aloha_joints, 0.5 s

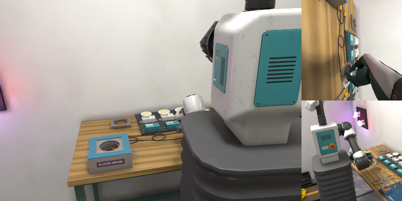R joints -53 8 137 -47 -92 44, 52 -391 925, -49 -41 -77, 64 -77 0, 0, tips 15 36 125, 16 58 126, 7 44 67, -10 41 59, -21 40 54. Torso joints 425. Base. Camera 260 518 1384, -4 -94 -34, -100 5 -4
[-0.918, 0.136, 2.399, -0.823, -1.598, 0.761, 0.00, 0.015, 0.036, 0.125, 0.016, 0.058, 0.126, 0.007, 0.044, 0.067, -0.010, 0.041, 0.059, -0.021, 0.040, 0.054, 0.425, 0.000, 0.000, 0.000]

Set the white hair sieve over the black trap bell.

[-0.826, 0.201, 2.454, -0.763, -1.419, 0.450, 0.00, 0.015, 0.044, 0.123, 0.017, 0.051, 0.124, 0.006, 0.044, 0.067, -0.010, 0.041, 0.059, -0.021, 0.040, 0.053, 0.425, 0.000, 0.000, 0.000]
